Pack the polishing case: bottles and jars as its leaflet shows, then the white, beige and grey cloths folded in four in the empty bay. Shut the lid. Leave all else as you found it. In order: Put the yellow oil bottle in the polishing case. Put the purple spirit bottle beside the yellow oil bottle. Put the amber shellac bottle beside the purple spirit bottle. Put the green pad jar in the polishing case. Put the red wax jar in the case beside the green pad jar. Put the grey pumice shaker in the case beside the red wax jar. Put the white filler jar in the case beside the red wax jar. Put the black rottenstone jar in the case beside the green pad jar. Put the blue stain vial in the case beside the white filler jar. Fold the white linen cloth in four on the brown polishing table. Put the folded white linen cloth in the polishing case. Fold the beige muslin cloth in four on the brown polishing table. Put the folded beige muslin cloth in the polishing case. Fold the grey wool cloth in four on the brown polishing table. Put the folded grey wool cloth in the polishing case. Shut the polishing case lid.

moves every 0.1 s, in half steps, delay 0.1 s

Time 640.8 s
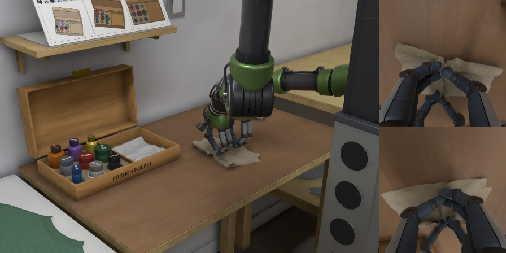C523 R544674621492599490566498425000t500496641i512506645m488507645e627593565 L528674607510599506434502575000t500507641i512490645m488491644e538593508

R500502500t500490504i500506501m500506501 L499502501t500489495i500512495m500510496
R499502501499500499500t500487504i500509501m500508501 L499502501t500501501i500501499m500500499
Rt500486504i500510502m500510502 L499500501499500499500t500509503i500494501m500493501
R499500501t500493501i500506501m500506501 L499500501t500511504i500492502m500491502
R499500501t500495500i500505500m500505500 L499500501t500513503i500490502m500490502
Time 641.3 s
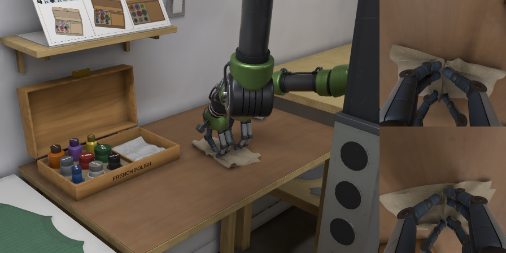C523 R544675621493599490566497425013t500484645i512514646m488514646e626593566 L528675607510599506434502575003t500510643i512489645m488489645e538593509

Ri500504500 L499500501t500507501i500494501m500494501
R497500500t500495500i500506500m500505500 Lt500506500i500491500m500494500
L499502499i500492500m500497500
R497500500t500493500i500506500m500506500 L497502500t500507500i500489500m500495500
R499500501499500499500t500493500m500504500 Li500491500m500496500
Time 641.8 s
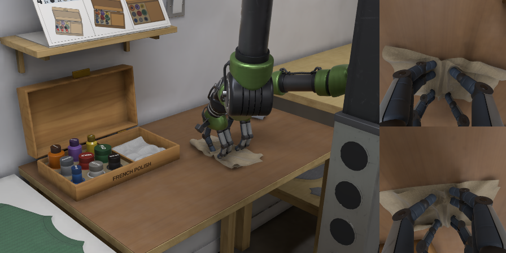C523 R543676622493599490566497425026t500478645i512521646m488521647e626593566 L528675608511599505434503575027t500522645i512479646m488479647e537592510

Rt500491500i500506500m500506500 L499500501499500499500t500509500i500489500m500494500
R499498501t500492500 L499500501t500509500i500491500m500495500
R499498501t500491500i500506500m500506500 L499500501t500510500i500491500m500494500
R497498503t500491500i500505500m500505500 L499500501t500510500i500497501m500494500
Rt500492500i500505500m500505500 L499498501t500509500i500501501m500495500
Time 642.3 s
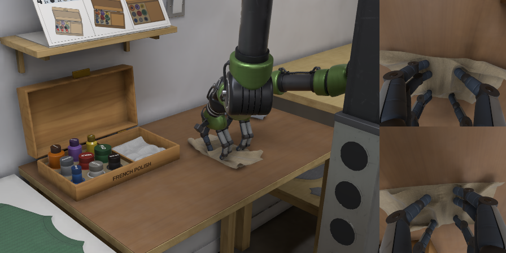C523 R543675622493599489566496425044t500467645i512528646m488528647e625593567 L527675609511599505434504575047t500533645i512465646m488471647e537592511

R497496500t500493500i500506500m500506500 L499496501t500510500i500499500m500494500
R499494499t500499500i500505500m500505500 L499496501i500499500
R497494500499500499500i500505500m500505500 L499494501t500506500i500497500m500495500
R499494501 L499494501t500498500
L499494501499500499500t500499500i500501500m500501500
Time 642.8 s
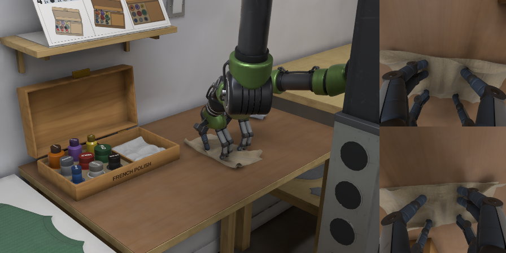C523 R542675623494599489566496425059t500460645i512536646m488536647e624593567 L527675609511599505434504575064t500545645i512463647m488464647e537592511

R500496500 Lt500493500i500506499m500506499
Lt500488499i500510498m500511498
Lt500498500i500501500m500501500
L500498497t500501501i500494501m500494501
hold
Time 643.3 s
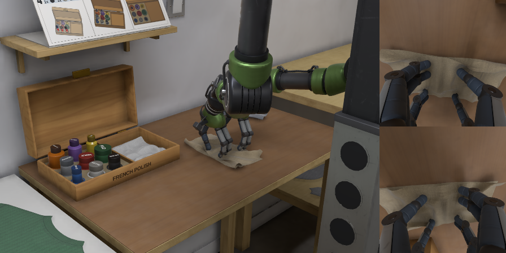C523 R542674623494599488566495425060t500460645i512537646m488538647e624593568 L526675609512599504434505575049t500536645i512469646m488470646e537592512

hold
R493500502 L494500503503502500500
R486502503500502503500 L489502509
R484508502 L489508509503502500500
R490512502 L495512506501502499500
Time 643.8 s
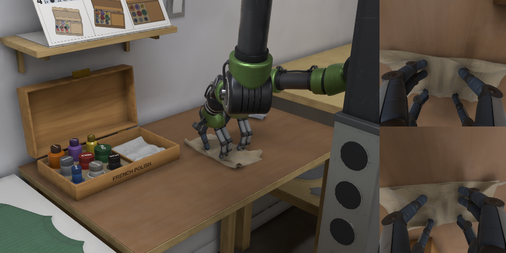C523 R541674623494599488566495425060t500460645i512537646m488538647e623593568 L525675610512599505435504576060t500539646i512462647m488463647e537592512

hold
Lt500499500i500501500
R501504499t500506500i500495500m500495500 L501506499t500495499i500505499m500505499
R499504501t500514498i500489499m500489498 L500506500t500488498i500509499m500509499
R499504501t500524494i500481496m500481496 L497506500t500479495i500516497m500516497
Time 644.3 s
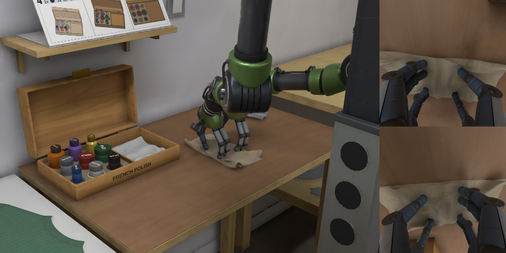C523 R540676624492599489566496425058t500462645i512537646m488537647e622593569 L525675611512599506435504576057t500538645i512463647m488463647e537592513

R499502501t500528492i500477495m500478495 L497504500t500474492i500521495m500520495
R497500503t500518495i500483497m500484497 L496504502t500482495i500518497m500516497
R496498504t500506499i500492499m500492499 L497500503t500493499i500509499m500508499
R496498504t500496503i500501502m500501502 L496498504t500504503i500500502m500499502
Rt500488505i500508503m500508503 Lt500512505i500493503m500492503
